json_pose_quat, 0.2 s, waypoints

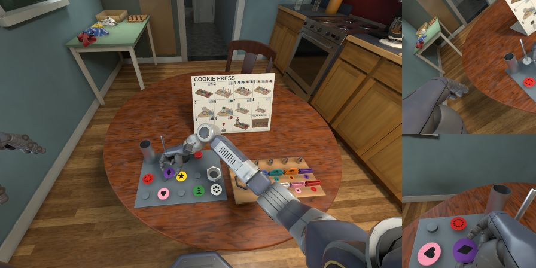R 456 97 812, -43 27 -86, 49 87 3, 26, tips 15 18 124, 15 74 125, 6 43 68, -9 40 61, -21 40 55. L 322 371 1081, 0 0 -100, -100 0 0, 96, tips 15 12 123, 21 -106 124, 4 -106 125, -13 -107 122, -28 -104 102. Base. Camera 113 -4 1391, 68 -6 -73, -8 -100 0
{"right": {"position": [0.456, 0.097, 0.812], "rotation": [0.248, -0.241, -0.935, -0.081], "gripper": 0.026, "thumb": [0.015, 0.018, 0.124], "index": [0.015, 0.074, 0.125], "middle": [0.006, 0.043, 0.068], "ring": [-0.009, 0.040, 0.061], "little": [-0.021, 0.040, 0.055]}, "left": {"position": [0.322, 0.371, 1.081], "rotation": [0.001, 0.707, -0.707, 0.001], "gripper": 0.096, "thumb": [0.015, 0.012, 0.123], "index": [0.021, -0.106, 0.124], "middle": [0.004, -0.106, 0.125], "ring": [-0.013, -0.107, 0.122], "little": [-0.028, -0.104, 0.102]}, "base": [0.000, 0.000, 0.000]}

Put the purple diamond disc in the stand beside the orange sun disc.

{"right": {"position": [0.453, 0.043, 0.837], "rotation": [0.218, -0.233, -0.945, -0.068], "gripper": 0.011, "thumb": [0.016, 0.025, 0.123], "index": [0.016, 0.068, 0.124], "middle": [0.006, 0.043, 0.066], "ring": [-0.010, 0.040, 0.060], "little": [-0.021, 0.040, 0.054]}, "left": {"position": [0.322, 0.370, 1.082], "rotation": [0.000, 0.707, -0.707, 0.001]}}
